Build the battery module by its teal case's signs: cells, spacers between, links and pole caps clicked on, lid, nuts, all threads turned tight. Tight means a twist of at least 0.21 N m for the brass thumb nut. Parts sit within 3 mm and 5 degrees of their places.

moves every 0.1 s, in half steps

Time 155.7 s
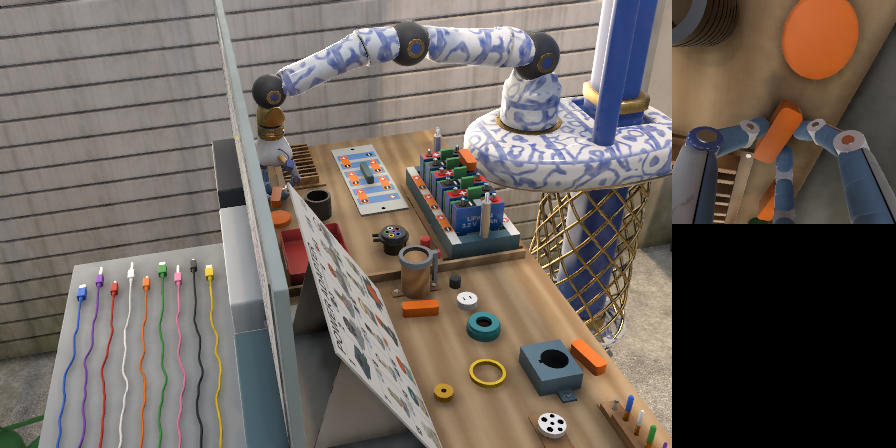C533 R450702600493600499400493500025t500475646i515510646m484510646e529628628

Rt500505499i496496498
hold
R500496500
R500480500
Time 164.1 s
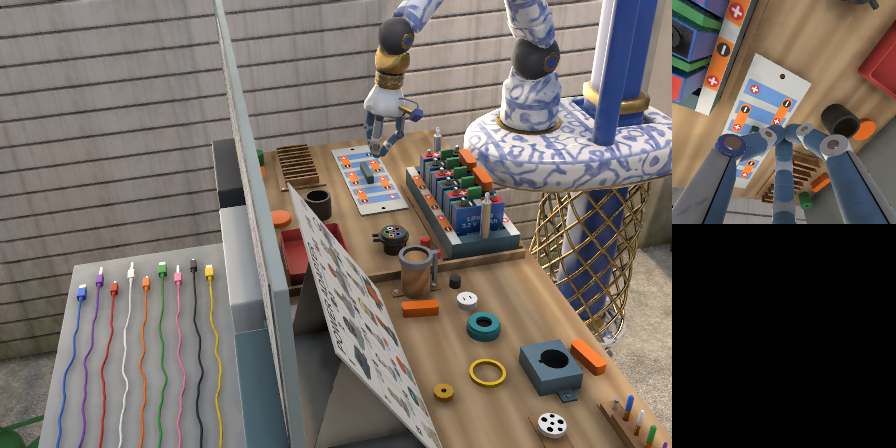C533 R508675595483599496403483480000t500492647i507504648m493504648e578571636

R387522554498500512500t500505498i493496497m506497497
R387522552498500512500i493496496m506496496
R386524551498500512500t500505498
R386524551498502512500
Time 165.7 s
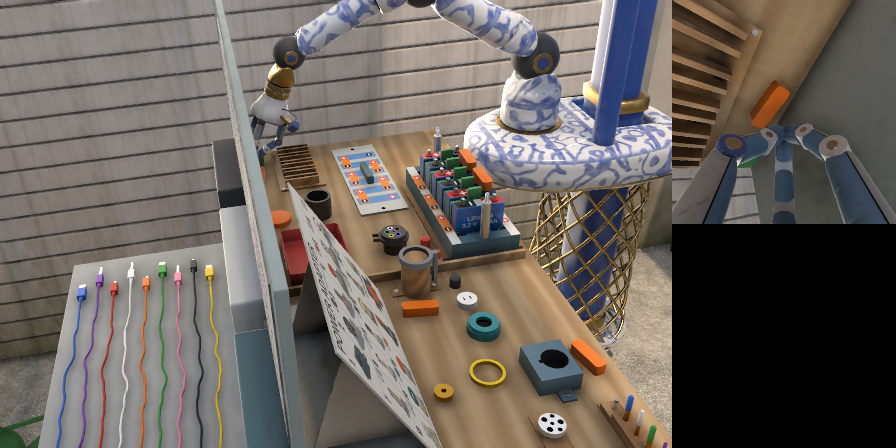C533 R440688626462592492410461483000t500493647i506504647m493504647e538601645

hold
hold
R496514498
R494528499
R491530500
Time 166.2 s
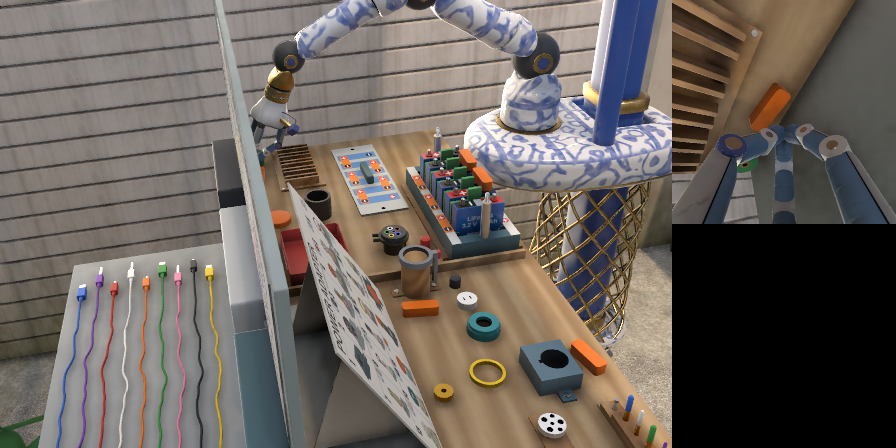C533 R439691626462592492410461483000t500493647i506504647m493504647e536603645

R496524500
R498522499
R498524499
R498524499
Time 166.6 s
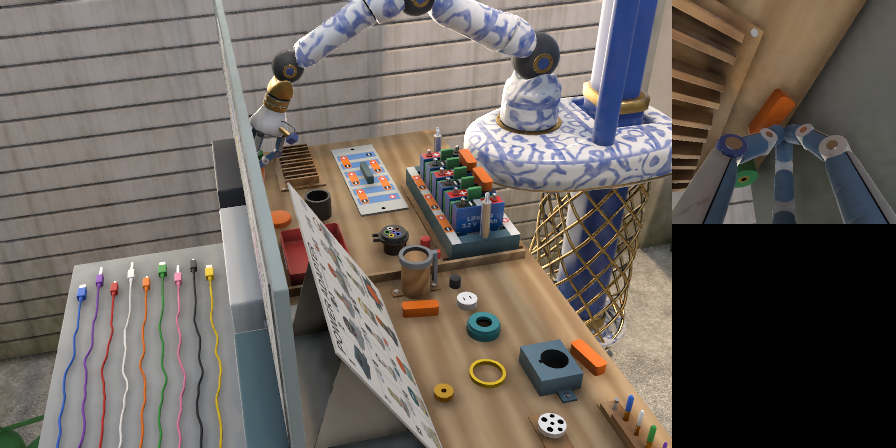C533 R438696626462592492410461483000t500493647i506504647m493504647e535606644

R500520500
R502512501i495497497
hold
Rt500503498
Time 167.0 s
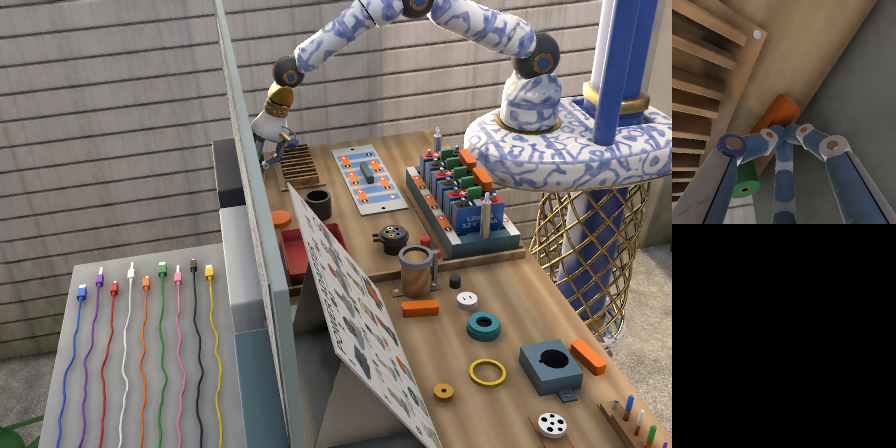C533 R438699626462592492410461483000t500494646i506505647m493504647e534607644

hold
hold
R503502495
R505502487
R509502478
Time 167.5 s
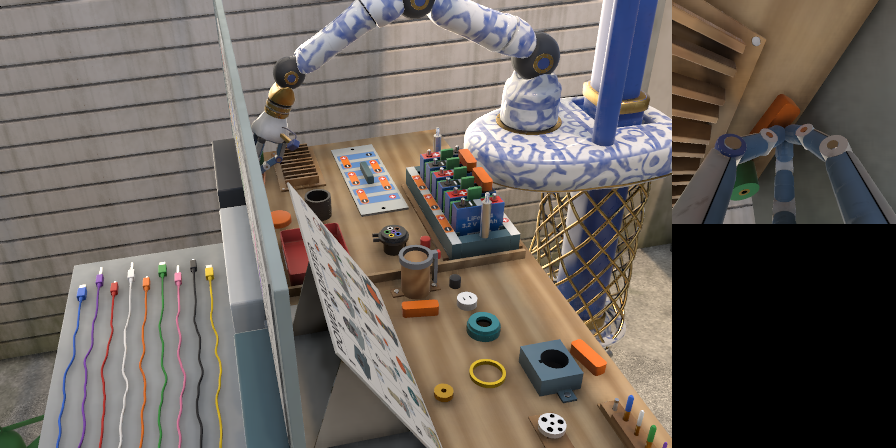C533 R439699624462592492410461483000t500494646i506505647m493504647e534607643

R512502472i495497497
R514502469t500502499
R514502469
R515502467m505497497
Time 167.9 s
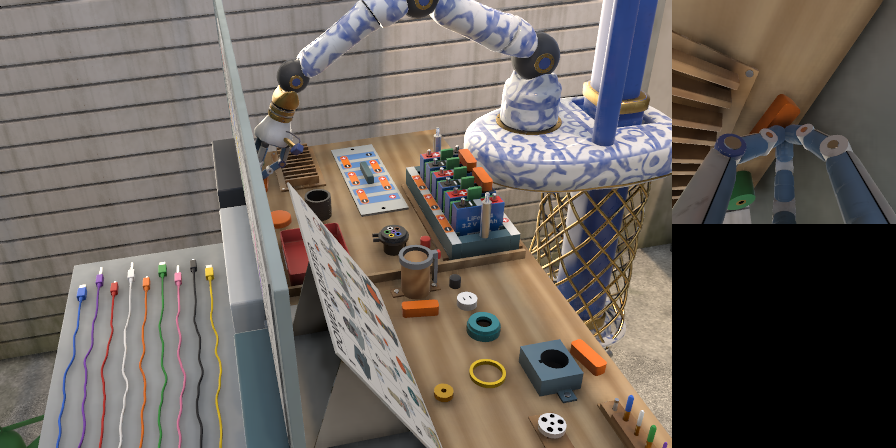C533 R441699618461592493410461483000t500494646i506505647m493504647e536605640

R515502467
R515504467
R515504467
R515502467t500503498i493496496m507496496
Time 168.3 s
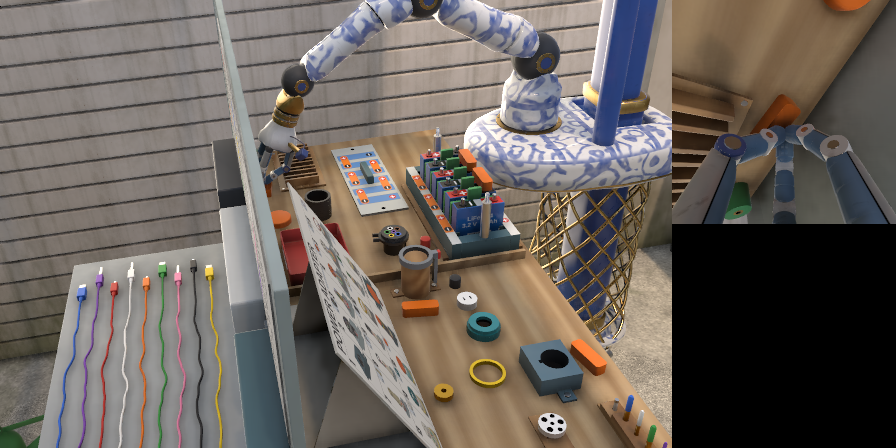C533 R444699612461592493410461483000t500494646i506505647m493505647e537604636

R515502467t500507496i489493493m511493493
R515504467t500506497i490494494m510494494
R515502467t500501499i496498497m505497497
R514502469
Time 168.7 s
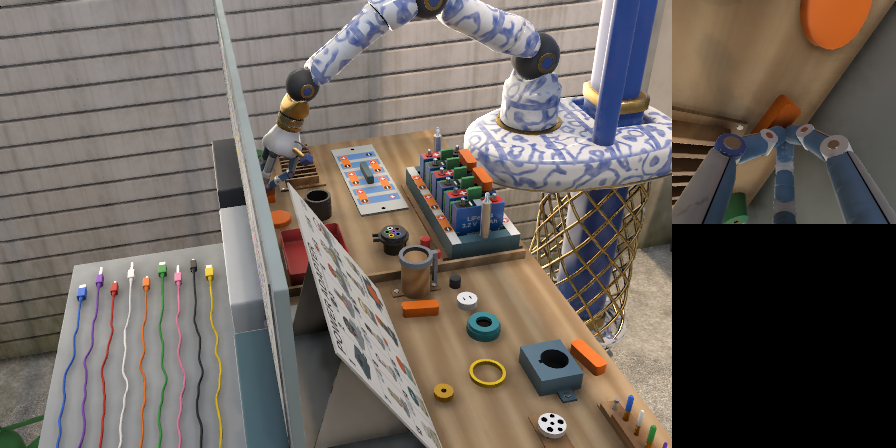C533 R447699605461592492410461483000t500494645i506505647m494504647e539603632

R514502469
R513502471
R513502471m504498498
R509504478
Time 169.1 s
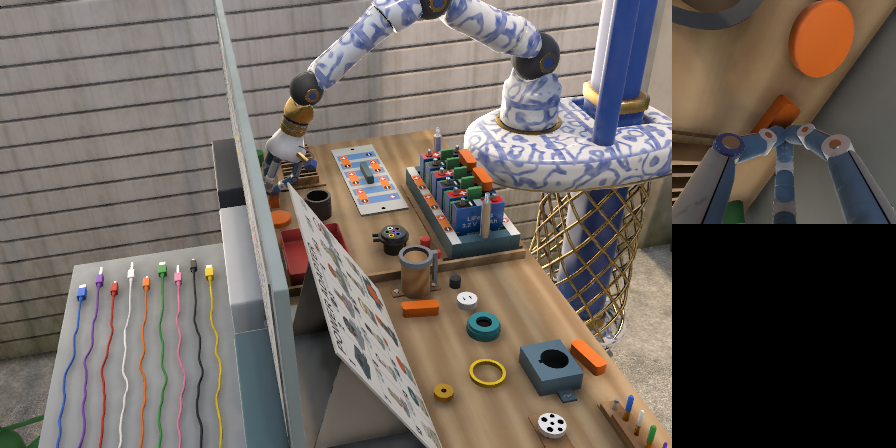C533 R449699599461592492410461483000t500494645i507505647m494505647e540603628

R508504484
R505504491t500502499i493496497m506496497
Rt500506497i489494494m511494494
R501502498t500507496i487493492m513493492
Rt500505497i491495494m509495494
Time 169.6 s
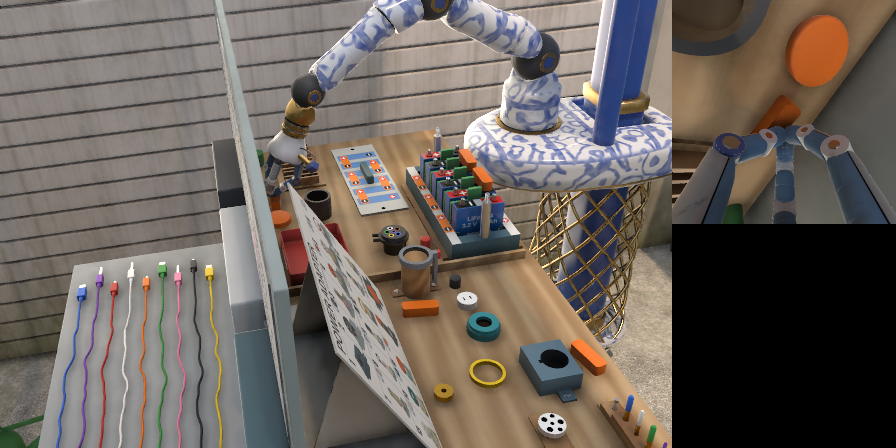C533 R450699598462592492410461483000t500494645i506505646m494504646e541603627

R500498500t500500499i496498498m504498498
R500494500i497498498m503498498
R500488500t500501500
R500482500
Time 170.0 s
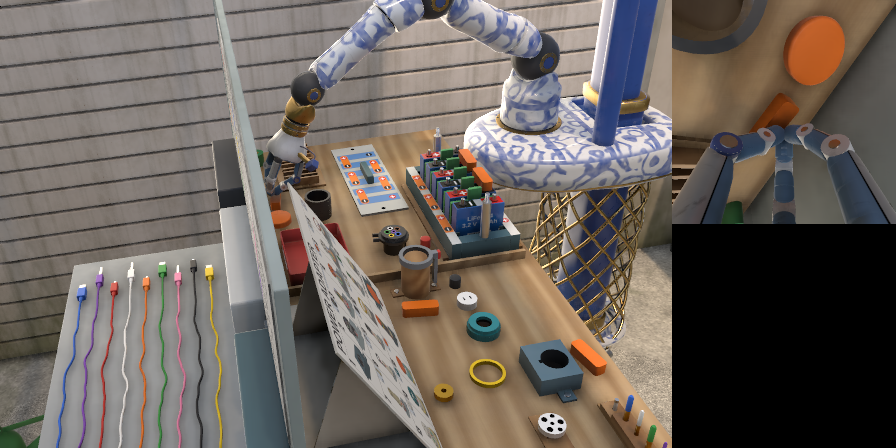C533 R450697598462592492410461483000t500492645i506504646m493504646e541603627

R500480500
R500478500500502496500t500495500i502502499m498502499
R498478499500504491500t500484501i513508501m487508501
R497478501502508483500t500476501i520512501m480512501
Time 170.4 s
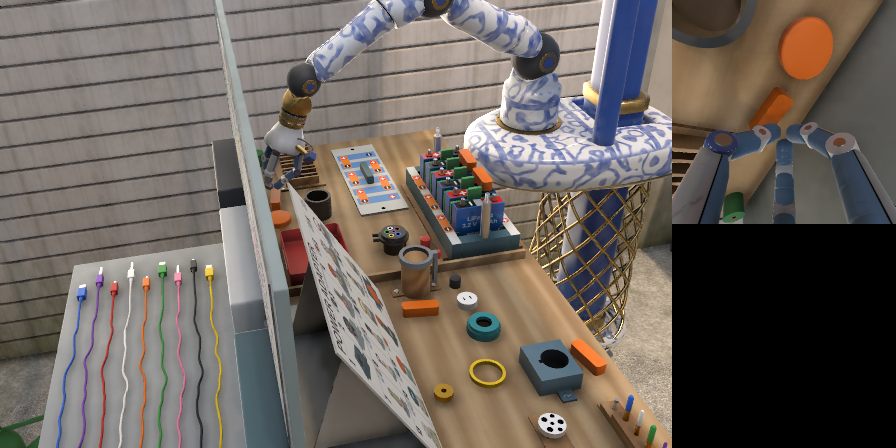C533 R450693598466594493408465484014t500484646i512508646m488508646e542602628

R496480500504512475500i519511501m482511501
R496480498503514472500t500489500m489506500
R496480498502512474500t500497500i505502500
R500482500502510479500
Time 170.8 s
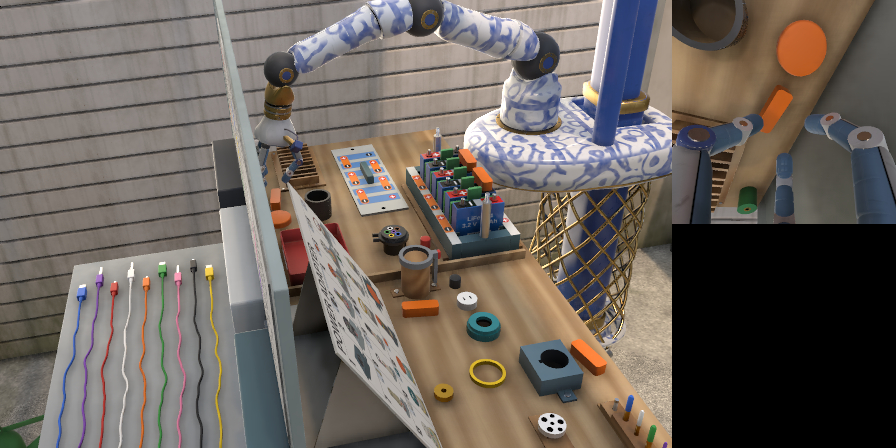C533 R450689598484599498402483492046t500468647i527516647m474516647e536612627

R500484500503506486500t500501500i500499500
R500490500
hold
Rt500501500i499499500m501499500
hold
R500502500
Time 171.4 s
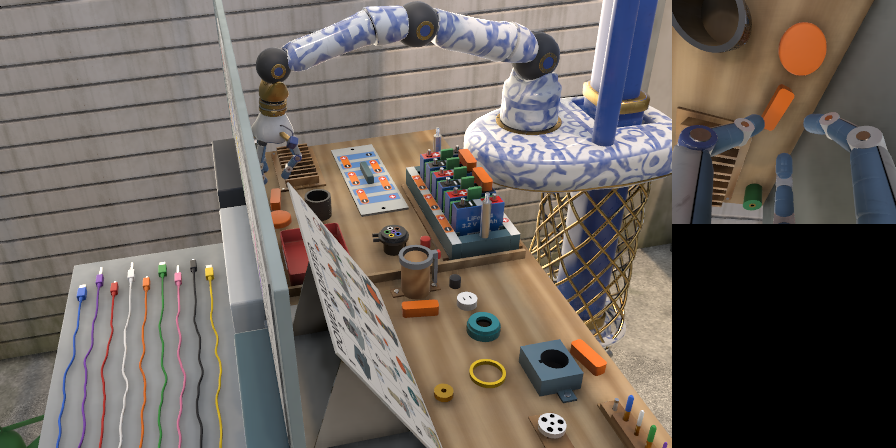C533 R450687598488599499401488494044t500470647i526515647m474515647e534617626

R500514500499500497500
R499530502500500496500
R496538503501500494500
R497538501501500494500
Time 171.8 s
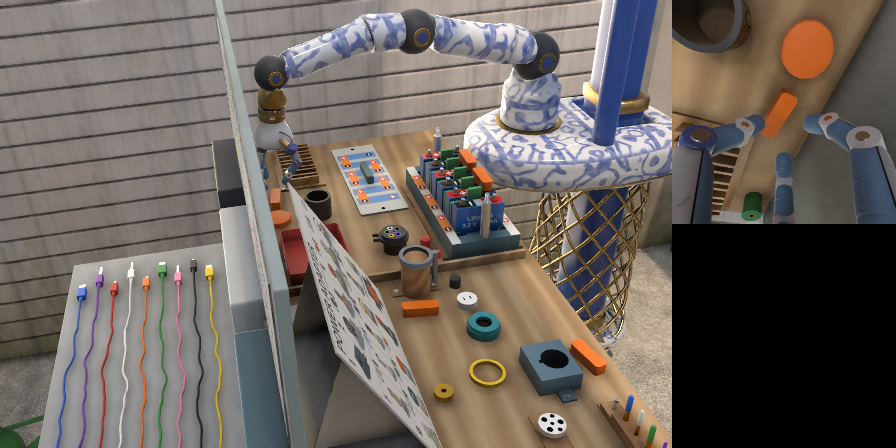C533 R450692598491600499401491494044t500470647i526515647m474515647e532622626

R499538502500500496500
R499536502t500503500i497498500m503498500
R500532500t500505500i495497500m505497500
R500530500t500505500i495497500
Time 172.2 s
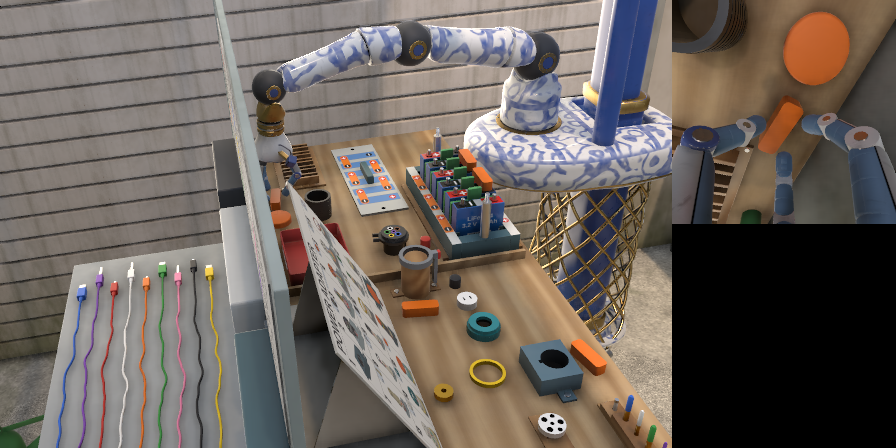C533 R450700598493600499400493494039t500472647i524514647m476514647e530628626

R500518500t500505500i495497500m505497500
Rt500505500i494497500m505497500
Rt500501500m505497500
Ri494496499m506497499
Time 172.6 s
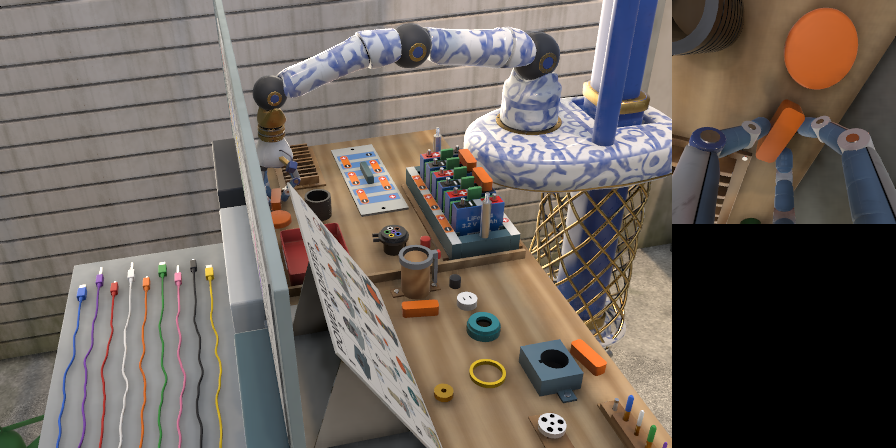C533 R450702598493600499400493494030t500476647i519512648m481512648e530629626

Rt500499499i494496499m504498499
Ri494496499m501499499
Rt500503499i498498499m502498499
Rt500506498i495496496m506496497
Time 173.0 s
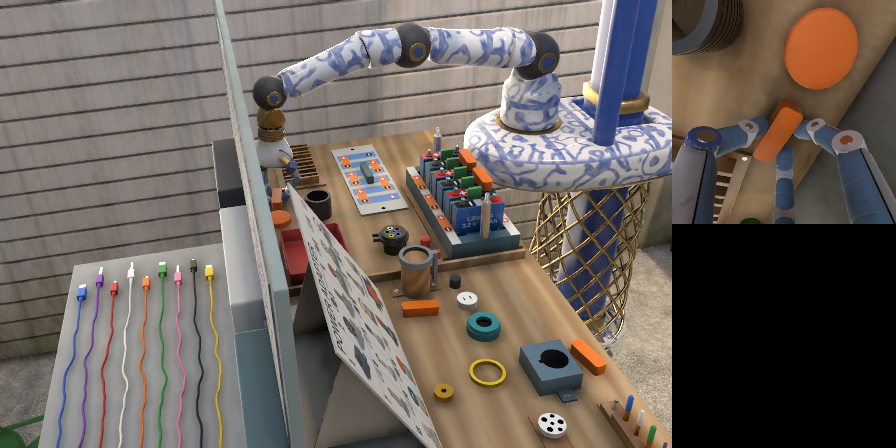C533 R450702598493600499400493494026t500474647i515510648m484510647e530629626

Ri495497497
Ri495496497m505497498
Ri497496498m502497499
hold
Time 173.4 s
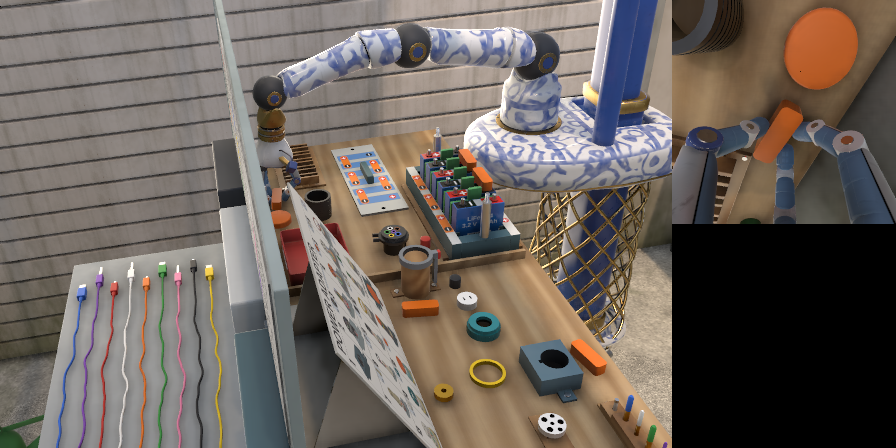C533 R450702598493600499400493494022t500475647i514509646m487509646e530629626

R500496500
R501480498
R505462491500494500500
R517448466501478498500
